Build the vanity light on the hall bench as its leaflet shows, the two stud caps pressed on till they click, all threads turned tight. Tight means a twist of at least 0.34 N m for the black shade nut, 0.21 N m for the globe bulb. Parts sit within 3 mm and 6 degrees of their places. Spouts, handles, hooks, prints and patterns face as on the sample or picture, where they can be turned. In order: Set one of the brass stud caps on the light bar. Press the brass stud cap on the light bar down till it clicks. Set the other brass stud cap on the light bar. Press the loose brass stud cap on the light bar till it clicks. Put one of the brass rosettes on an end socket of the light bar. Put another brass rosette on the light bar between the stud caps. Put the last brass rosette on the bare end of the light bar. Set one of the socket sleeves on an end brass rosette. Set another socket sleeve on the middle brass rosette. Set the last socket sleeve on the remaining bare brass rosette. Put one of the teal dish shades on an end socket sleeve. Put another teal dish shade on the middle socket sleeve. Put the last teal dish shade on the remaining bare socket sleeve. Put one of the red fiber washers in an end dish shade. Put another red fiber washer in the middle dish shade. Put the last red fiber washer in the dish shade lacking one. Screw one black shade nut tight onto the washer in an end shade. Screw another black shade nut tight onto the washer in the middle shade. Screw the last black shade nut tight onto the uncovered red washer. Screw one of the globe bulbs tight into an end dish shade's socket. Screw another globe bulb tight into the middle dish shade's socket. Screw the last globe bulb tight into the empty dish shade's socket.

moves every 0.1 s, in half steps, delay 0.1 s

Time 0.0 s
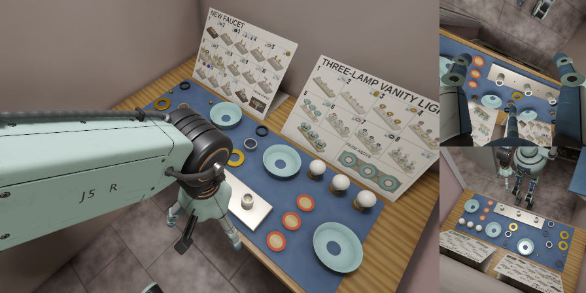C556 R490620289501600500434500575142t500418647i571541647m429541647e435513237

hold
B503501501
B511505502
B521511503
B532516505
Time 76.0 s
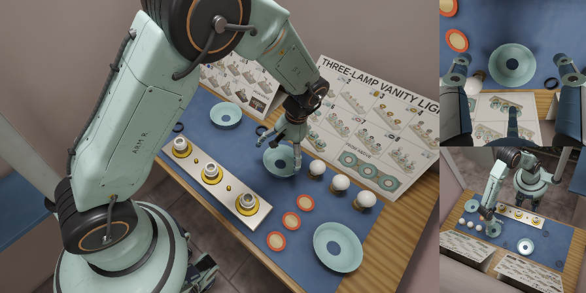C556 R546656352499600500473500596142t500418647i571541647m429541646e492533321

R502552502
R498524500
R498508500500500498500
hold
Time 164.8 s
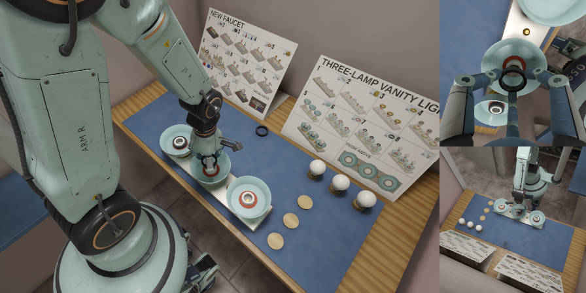C556 R486655342500600501421500439044t500470646i526515646m474515646e462515313

hold
hold
hold
hold
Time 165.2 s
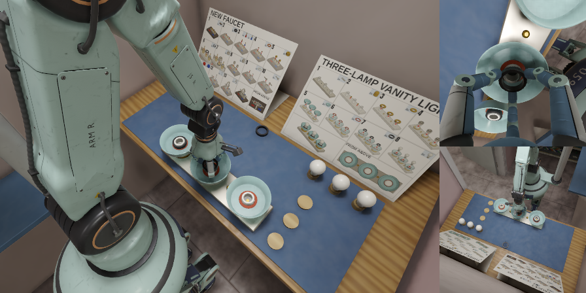C556 R486657341500600500421500439044t500470646i526515646m474515646e463515314

R502506500
R500512500
R500516500
R500518500
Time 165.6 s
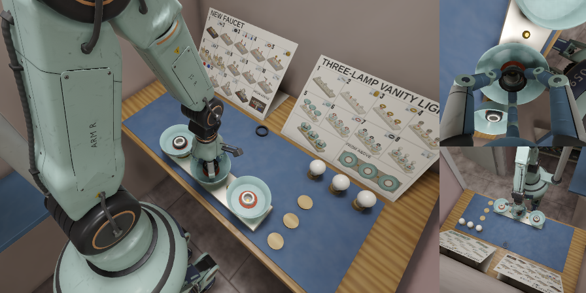C556 R486658341500600500421500439044t500470646i526515646m474515646e464516316

R500512500
hold
R500500500
hold
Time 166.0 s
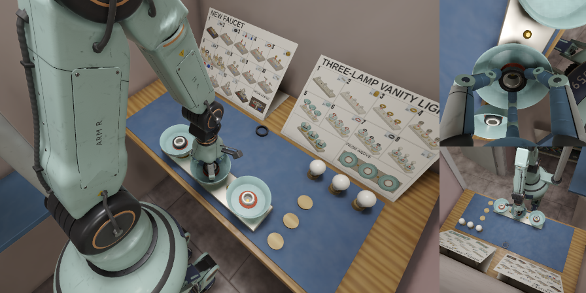C556 R486660342500600500421500439044t500470646i526515646m474515646e465517317

R500500500500508500500
R500500500500546500500
R500502500500588500500
R500502500498608500500
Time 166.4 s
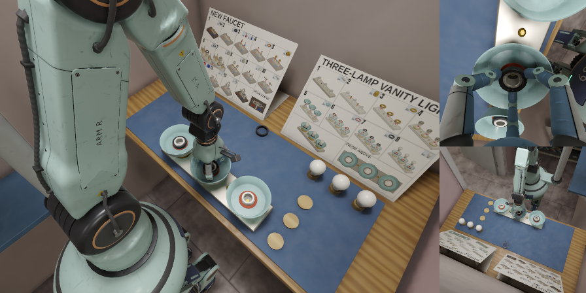C556 R486661342500600500405500469044t500470646i526515646m474515646e466517317

R500500500498612500500
R500502500500614500500
R500502500500612500500
R500500500498612500500
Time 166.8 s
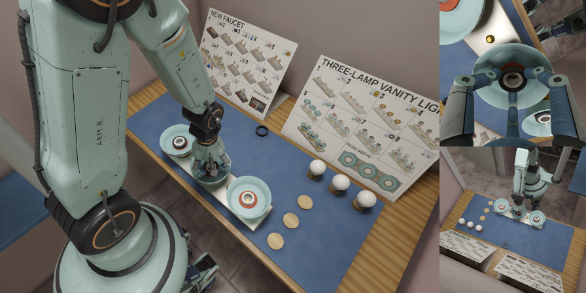C556 R486661342500600500413500550044t500470646i526515646m474515646e466517317

R500502500498612500500
R500502500500612500500t500512496i484492494m515491494
R500500500500614500500
R500502502498614500500
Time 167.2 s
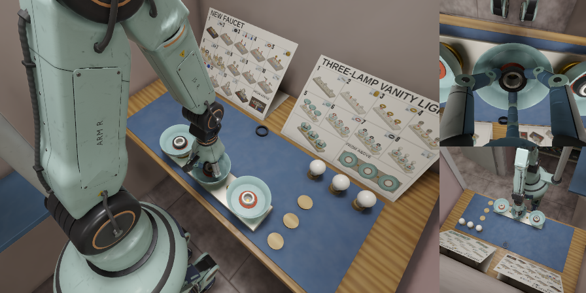C556 R486661342500600500479500598044t500470646i526515646m474515646e466517317

R500502502498614500500
R500500500500612500500
R502502500500614498500
R502502500500612500500
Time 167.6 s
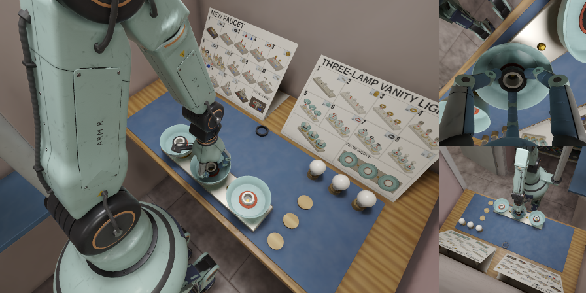C556 R486661342500600500559500580044t500470646i526515646m474515646e466517317

R500500502500612500500
R502502502500614500500
R502502500500614500500
R502500500498612500500
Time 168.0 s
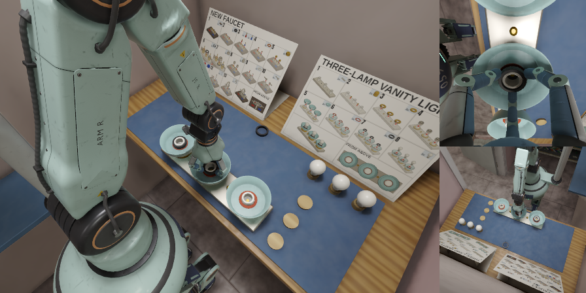C556 R486661342500600500600500510044t500470646i526515646m474514646e466517317

R500502500498614500500
R500502500500614500500
R500500500500612498500
R500502500500612498500
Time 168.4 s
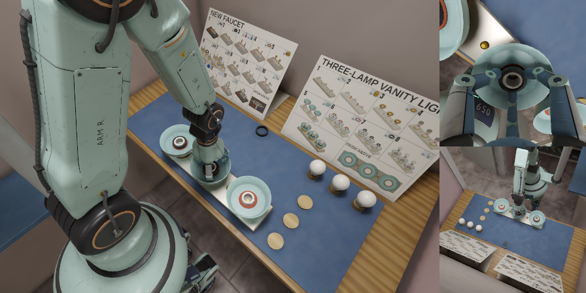C556 R486661341500600500574500432044t500470646i526515646m474514646e466517317

R502502500500614500500
R502500500500612500500
R500502500498614500500
R500502500498614500500
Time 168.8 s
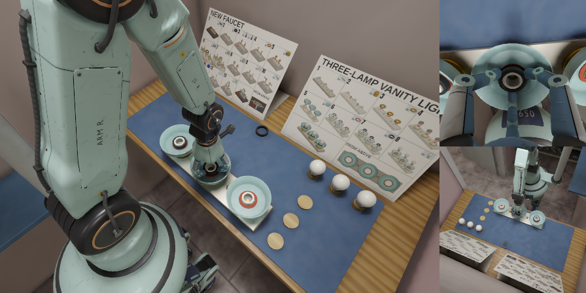C556 R486661341500600500498500400044t500470646i526515646m474514646e466517317

R500500500500604500500
R500500500500566500500i486493495m515492494
R500502500500524500500
hold
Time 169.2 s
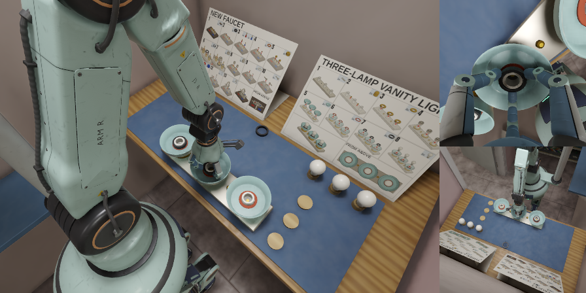C556 R486661342500600500450500413044t500470646i526515646m474515646e466517317

hold
R500500500500496500500t500506498i493496497m507496497
R502500500500486500500t500501500i499500500m501500500
R500502500500446500500t500498500i502501500m498501500
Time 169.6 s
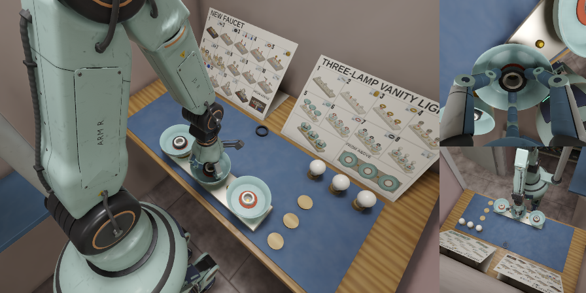C556 R486661342500600500454500411045t500470646i526516646m472515646e466517317

R500500500500406500500t500496500i504501500m497502500
R500500500500386500500t500496500
R500500500500382500500i503501500m498502500
R500500500500382500500
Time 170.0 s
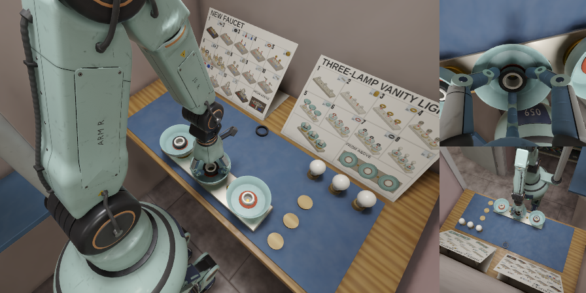C556 R486661342500600500529500404053t500465646i530517646m470516646e466518318

R500500500500382502500t500499500m499501500
R500500500502384502500i501501500m499501500
R500500500502382500500t500499500
R500500500500382500500
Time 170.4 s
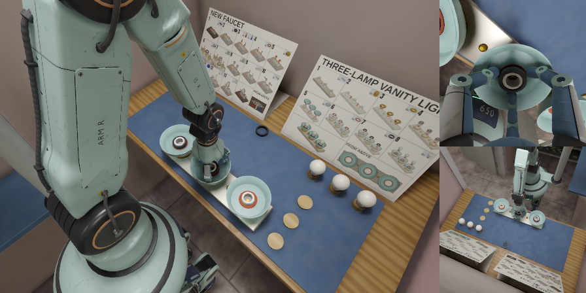C556 R486661342500600500592500461055t500464646i531518646m469518646e466517317

R500500500500380500500
R500500500500382500500
R500500500500380500500
R500500500500380502500
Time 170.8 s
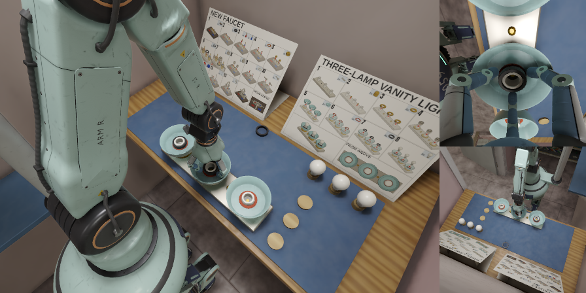C556 R486661342501600500588499547056t500464646i531518646m469518646e466517318

R500500500500382502500
R500500500500384500500
R500500500502382500500
R500500500500384500500
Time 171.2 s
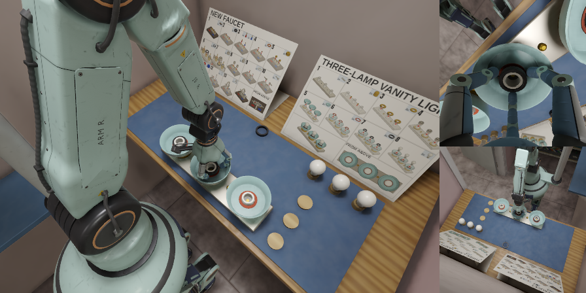C556 R486661342500600500519500598056t500464646i531518646m469518646e466517317

R500500500500384500500
R500500500500380500500
R500500500500382500500
R500500500500384500500
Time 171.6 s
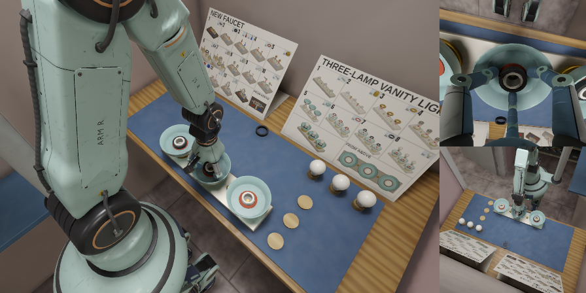C556 R486661342500600500437500578056t500464646i531518646m469518646e466517317

R500500500500382502500
R500500500500382502500
R500500500500382500500
R500500500502380500500
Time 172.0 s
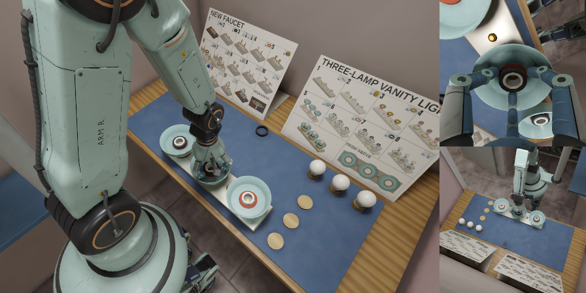C556 R486661342500600500400500500056t500464646i531518646m469518646e466518318

R500500500502390500500
R500500500500430500500
R500500500500476500500
R500500500500496500500
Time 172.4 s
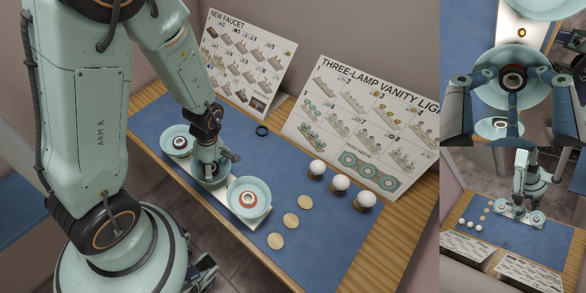C556 R486661342500600500414500450056t500464646i531518646m469518646e466518318

hold
hold
R500500500500504500500t500504500i497498500m504498500
R500500500500506500500
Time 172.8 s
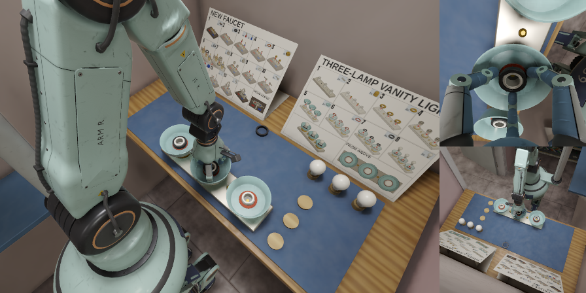C556 R486661342500600500413500451055t500465646i531518646m469517646e466518318

R500500500500510500500t500504500
R500500500500522500500t500504500i497498500m504498500
R500500500500558500500t500504500i497498500m504498500
R500500500500596500500t500499500m501499500
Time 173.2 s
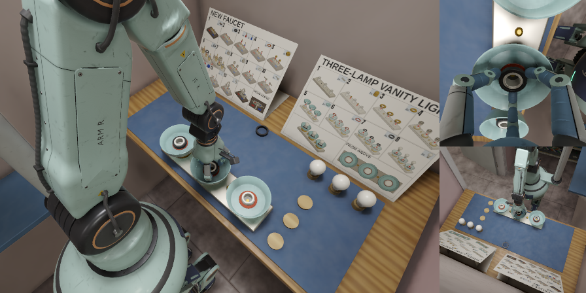C556 R486661342500600500404500471046t500469646i528516646m473516647e466517317

R500500500500614500500t500502499m502498499
R500502500498616500500t500507498i492496498m508494497
R500502500498616500500t500512496i486494495m514491494
R500500500500618500500t500512496i485493494m514490494
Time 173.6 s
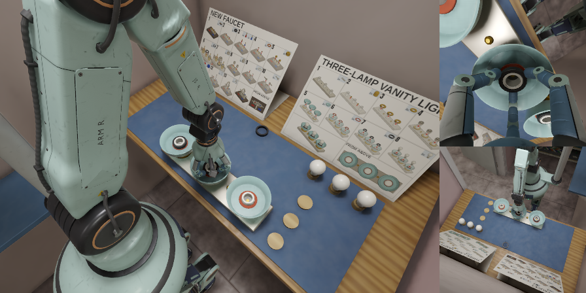C556 R486661342500600500415500553044t500470646i527515646m474516646e466518318

R500500500500618498500
R500500500498618500500
R500500500500616500500
R500500500500618500500
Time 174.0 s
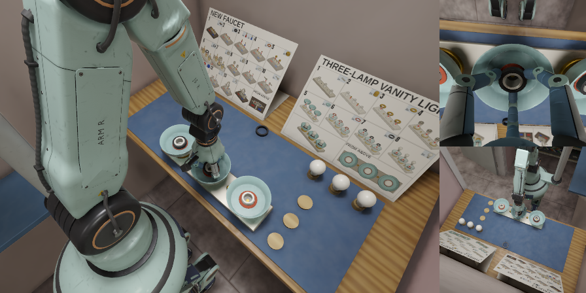C556 R486662342500600500486500599044t500470646i526515646m474515646e466518318

R500500500500616500500
R502500500500616500500
R500500500498618500500
R500500500498618500500
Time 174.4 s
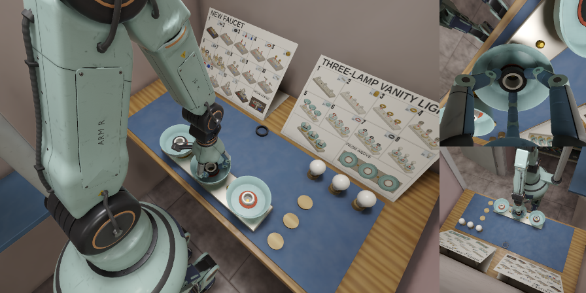C556 R486662342500600500567500575043t500470646i526514646m474515646e466518318

R500500500500618500500
R500500500500618500500
R500500500500618500500
R500500500500616500500
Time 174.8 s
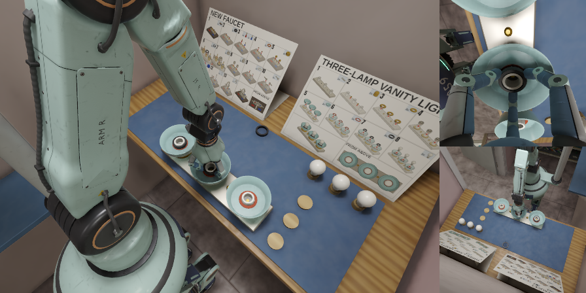C556 R486662342500600500600500497043t500470646i526514646m474515646e466518318

R500500500500618498500
R500500500498616500500
R500500500498616500500
R500500500500616500500
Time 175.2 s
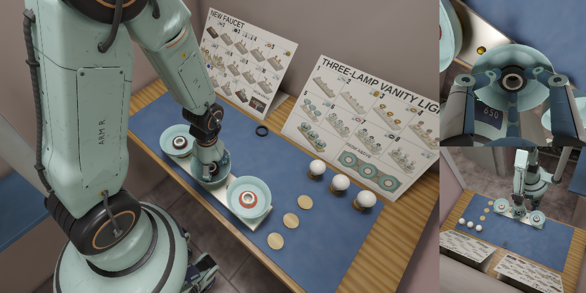C556 R486662342500600500562500421043t500470646i526514646m474515646e467518318

R500500500500618498500
R500500500498618500500i486494495m513489494
R500500500500618500500
R500500500500608500500
